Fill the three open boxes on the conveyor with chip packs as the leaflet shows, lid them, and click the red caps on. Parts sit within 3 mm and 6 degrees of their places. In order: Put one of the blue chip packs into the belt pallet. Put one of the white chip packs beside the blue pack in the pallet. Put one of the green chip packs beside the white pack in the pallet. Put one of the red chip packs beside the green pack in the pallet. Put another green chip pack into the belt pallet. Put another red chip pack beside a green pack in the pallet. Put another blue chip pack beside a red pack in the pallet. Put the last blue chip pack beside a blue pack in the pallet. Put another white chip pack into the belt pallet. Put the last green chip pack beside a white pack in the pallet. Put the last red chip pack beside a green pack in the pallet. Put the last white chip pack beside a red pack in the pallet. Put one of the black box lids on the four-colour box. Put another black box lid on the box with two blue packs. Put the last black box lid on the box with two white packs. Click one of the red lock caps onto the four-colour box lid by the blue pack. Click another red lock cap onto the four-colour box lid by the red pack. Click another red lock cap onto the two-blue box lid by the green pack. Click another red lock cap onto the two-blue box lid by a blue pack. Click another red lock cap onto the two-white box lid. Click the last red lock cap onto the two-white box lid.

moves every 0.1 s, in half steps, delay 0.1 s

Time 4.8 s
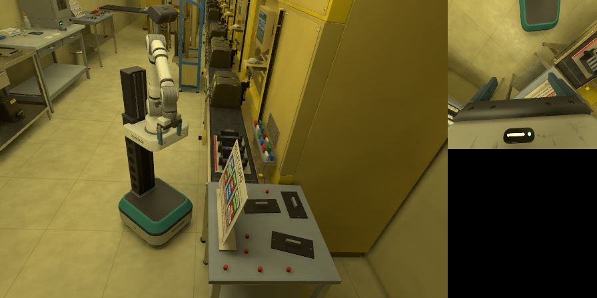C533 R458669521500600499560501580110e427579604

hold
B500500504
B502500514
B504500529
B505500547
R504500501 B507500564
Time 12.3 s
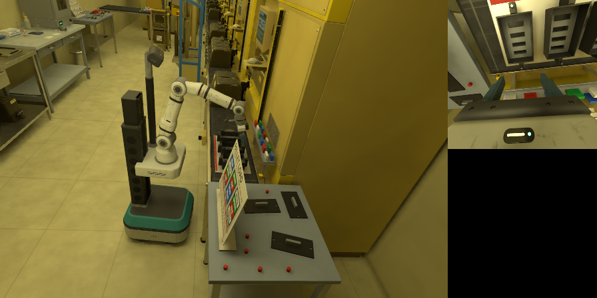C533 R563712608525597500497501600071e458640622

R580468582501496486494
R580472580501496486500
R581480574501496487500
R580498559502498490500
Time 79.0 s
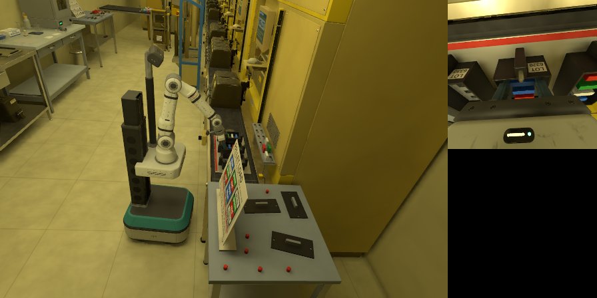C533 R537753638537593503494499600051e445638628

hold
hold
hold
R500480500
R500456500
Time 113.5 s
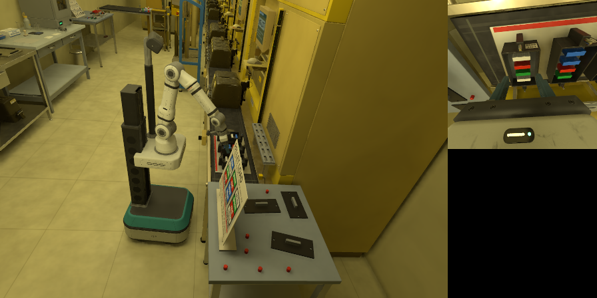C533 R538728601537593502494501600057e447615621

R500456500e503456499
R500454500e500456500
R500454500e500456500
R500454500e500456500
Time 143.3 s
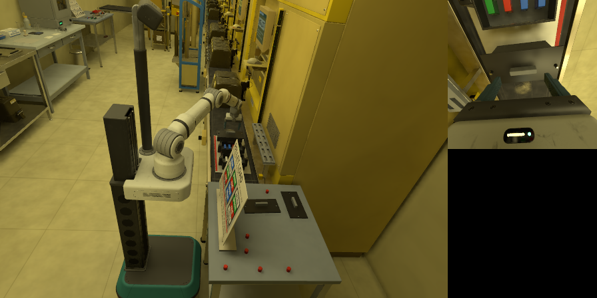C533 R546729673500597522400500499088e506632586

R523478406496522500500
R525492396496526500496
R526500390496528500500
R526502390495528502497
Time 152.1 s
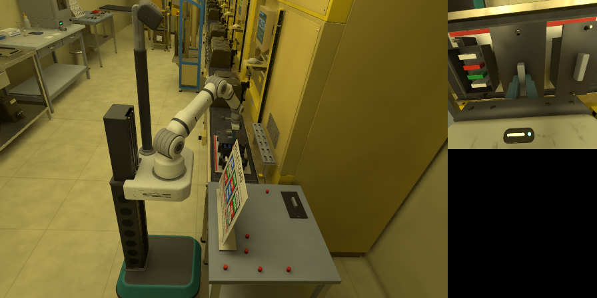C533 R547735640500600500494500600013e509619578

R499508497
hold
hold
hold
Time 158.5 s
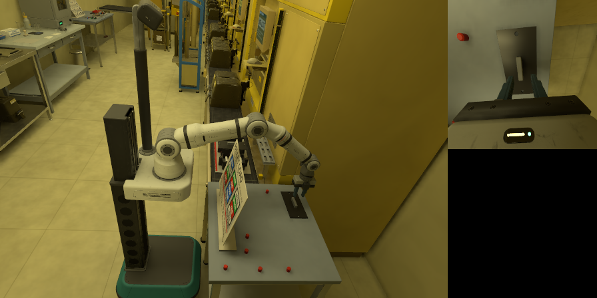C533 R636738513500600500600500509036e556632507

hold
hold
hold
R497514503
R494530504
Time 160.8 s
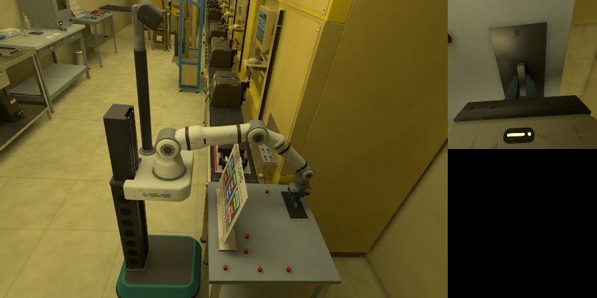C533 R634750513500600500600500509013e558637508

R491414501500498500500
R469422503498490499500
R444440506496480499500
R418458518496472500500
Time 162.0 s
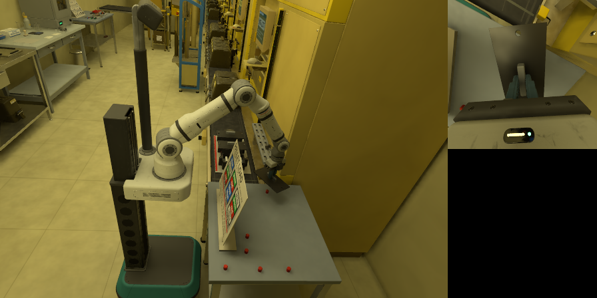C533 R594725538500600500578500562013e534596522

R417480577503462503500
R417480577503460503500
R417480577503460503500
R417480577503462503500
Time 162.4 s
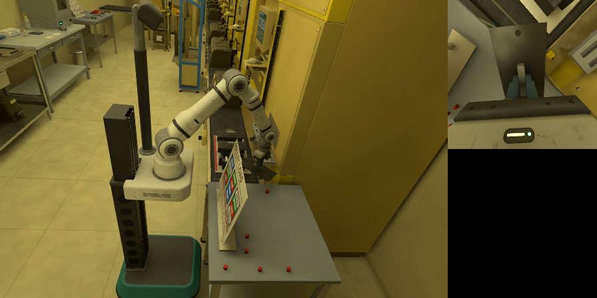C533 R577721553498600501558500581013e524589530

R417480577502462505500
R417480577502460505500
R420480578503460503500
R427488583501462503500
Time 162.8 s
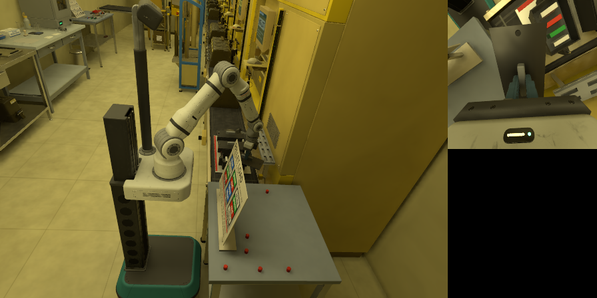C533 R560717569495600502533500594013e514584538

R439496590500462500500
R459510600499462497500
R480522606500466494500
R497538597500474494500
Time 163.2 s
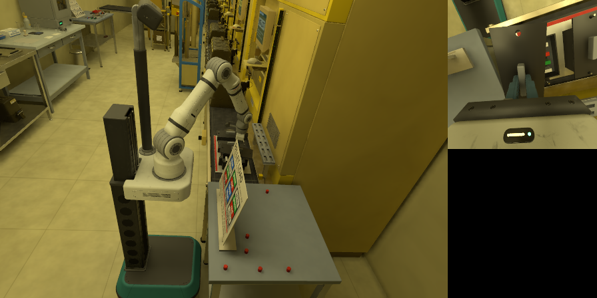C533 R549718588496600500507501600013e509588550

R506552579500480494500
R507566548502488494500
R505572521
R502562505
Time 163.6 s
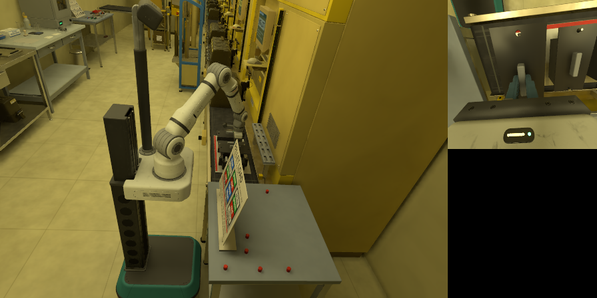C533 R549729603500600500494500600013e512598560

R502544501
R501522498
R501508498
hold
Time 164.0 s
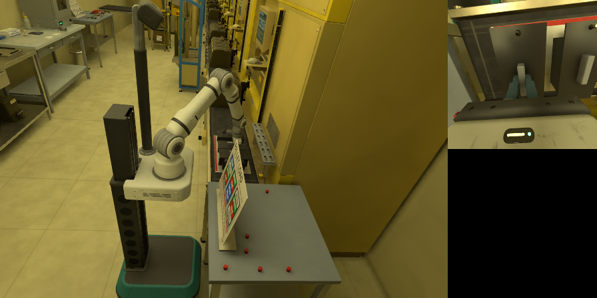C533 R549737603500600500494500600013e514603563

R500498500500498500500
hold
R498498499500500500500
hold
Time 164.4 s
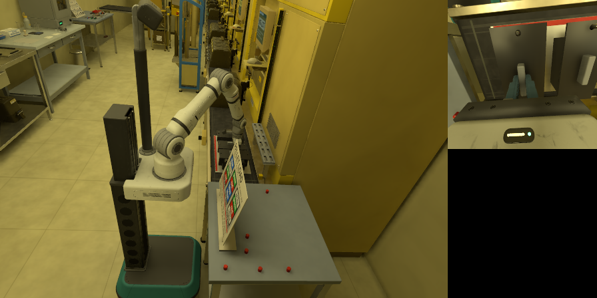C533 R549738603500600500494500600013e514603563

hold
hold
R501504498
R501508498
R501510498
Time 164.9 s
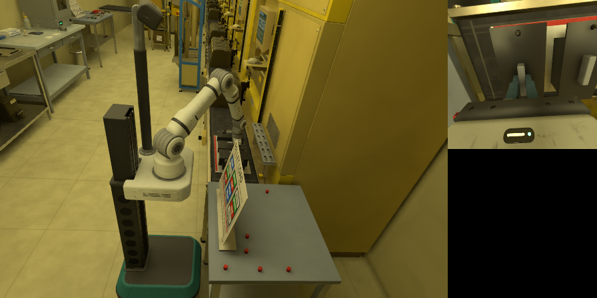C533 R549739603500600500494500600013e515603563

R501510498
R500510500
R500510500
R500510500
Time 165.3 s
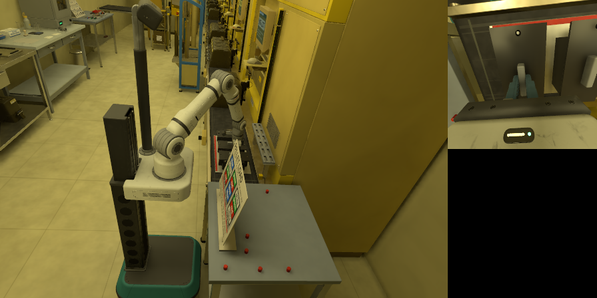C533 R549741602500600500494500600013e515605564

R500510500
R500512500
R500512500
R500510500
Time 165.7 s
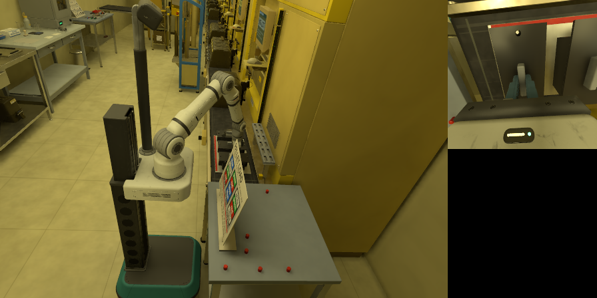C533 R549744602500600500494500600013e516607564

R500504500
R500502500
hold
hold
R500498500500500500500
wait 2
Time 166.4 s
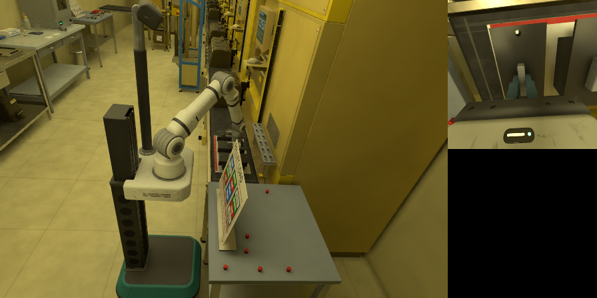C533 R549744603500600500494500600013e516607565

hold
R500500500500500500523
hold
hold
hold
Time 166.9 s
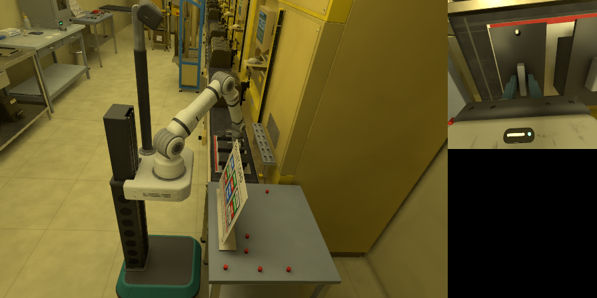C533 R549744603500600500494500600033e516607565

hold
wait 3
R500482500
R501460498
R502434494
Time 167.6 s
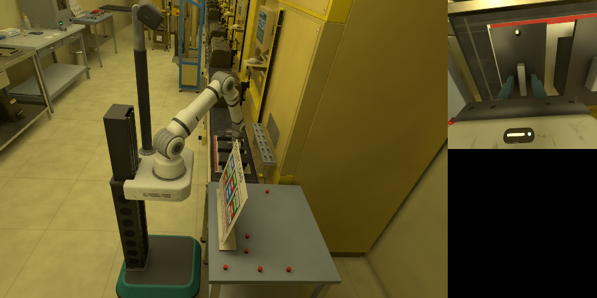C533 R550742603500600500494500600036e515604563

R507422488
R524434471501502498500
R539458449500504496500
R551482423500508496500
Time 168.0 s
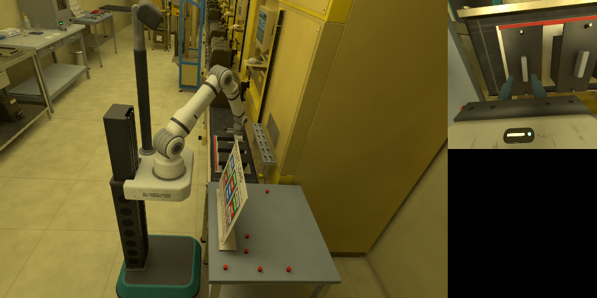C533 R551729600501600500494500600036e513597558

R554492410500508496500
R546496398500508500500
R533494393500508504500
R517492389500508511500
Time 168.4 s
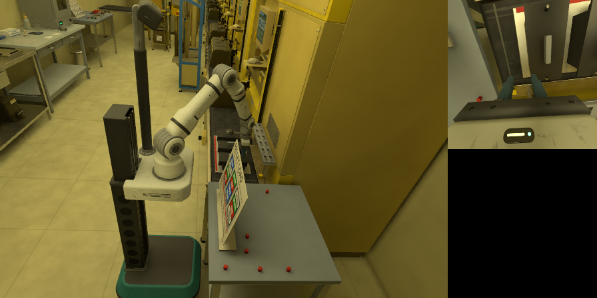C533 R563726579503600501500499600036e519592544

R509490388501506515500
R503490387500506517500
R501490387500506517500
R501490387500506517500
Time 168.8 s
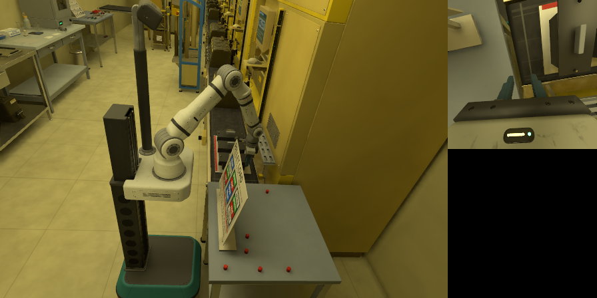C533 R565725556492600501505499600036e524588530

R501490387499506519500
R502490389501506520500
R502488389502506518500
R501490387500506517500
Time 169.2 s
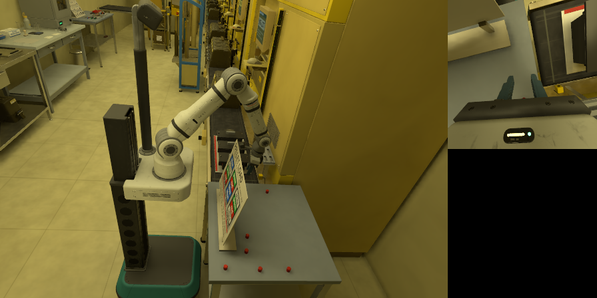C533 R565723533479598503509499600036e528588516

R499492386500506517500
R498496388501506515500
R498498388501506513500
R498500388501506509500
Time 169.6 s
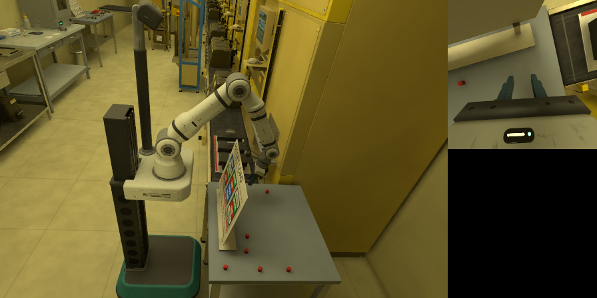C533 R565721509469595505514499599036e531589502

R497504387499506508500
R496508389500506506500
R494510388500506504500
R494512388499506502500
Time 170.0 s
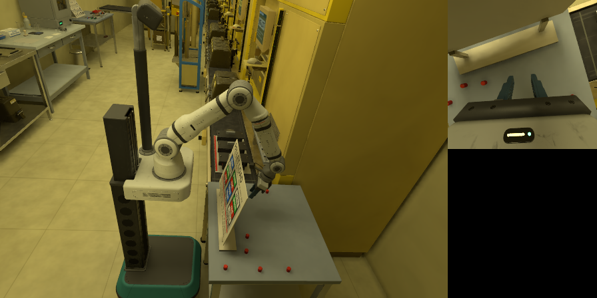C533 R565722486464593508518499598036e533592488

R494512388499506502504
R493514390499506504500
R494514388499506504500
R492516388499506502500
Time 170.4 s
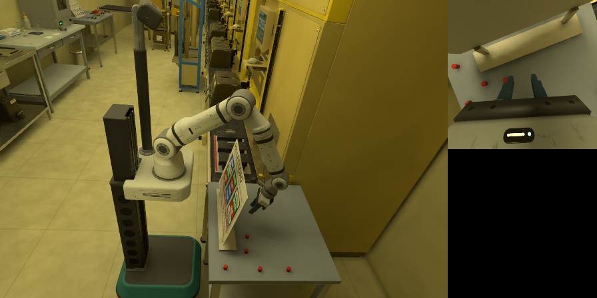C533 R564725463462592509523500597040e533597474

R492514388499506502497
R493518392499506502500
R494526399499504502500
R496546421499504502500
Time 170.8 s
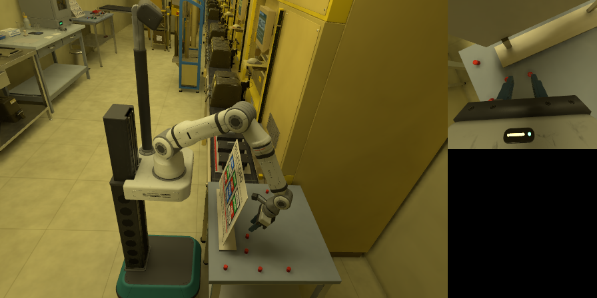C533 R562729440462592511527500596037e533604460

R497560447
R499560476
R501544492
R500524500
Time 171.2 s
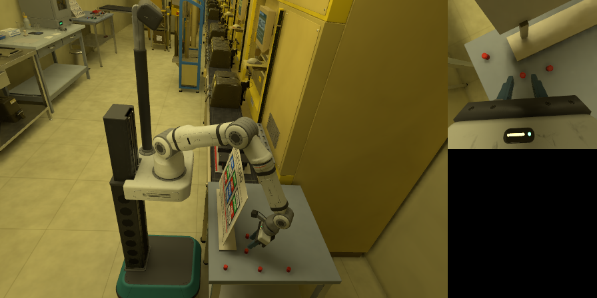C533 R562740431461591512529500596037e536614454

hold
hold
hold
hold
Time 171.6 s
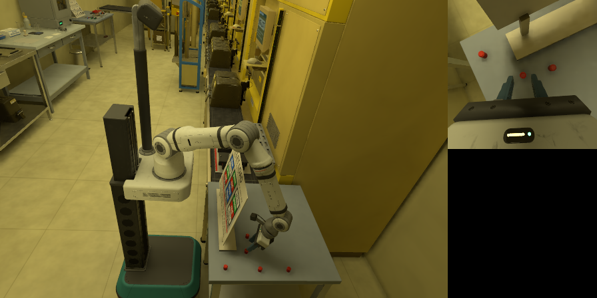C533 R562742431461591511528500596037e536614454

R497512503
R492526503
R490542503
R493548502
R495542502
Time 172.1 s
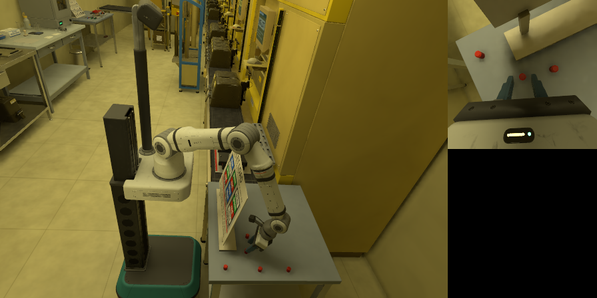C533 R561746431461591511529500596037e537617453

R497530501
hold
R500504500
R500500500
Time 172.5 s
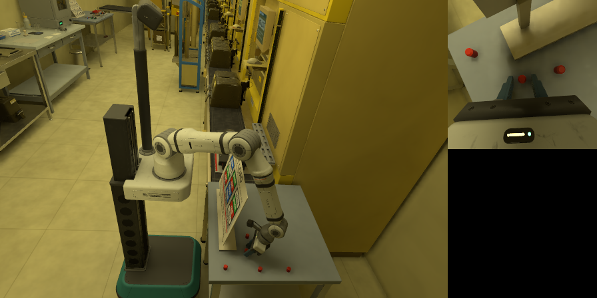C533 R560753431461591511529500596037e539622452

R500500500500500500471
hold
R500500500
hold
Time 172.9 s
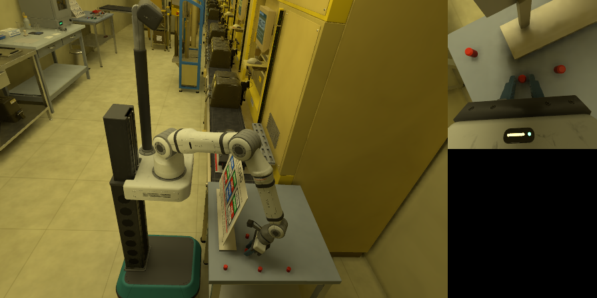C533 R560753431461591511529500596020e539622452

hold
hold
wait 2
R500482500
R499458502
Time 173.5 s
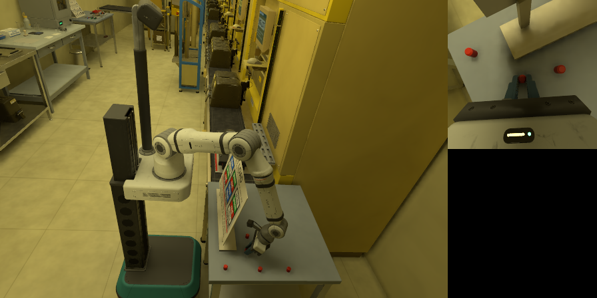C533 R560752431461591511529500596017e539621452

R499432513500502500500
R501420526500506500500
R501430554500510500500
R501450582502516501500
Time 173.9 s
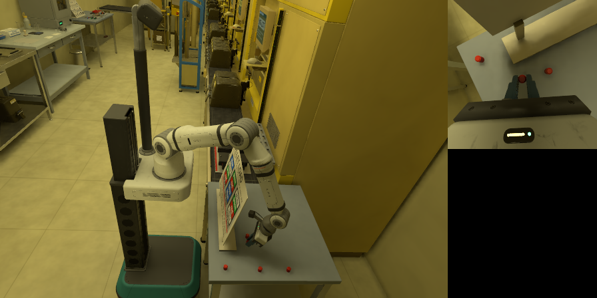C533 R560739435462592512531500595017e536612455

R503474604502518501500
R503486613501520503500
R503492615499520502500
R503492615500522500500
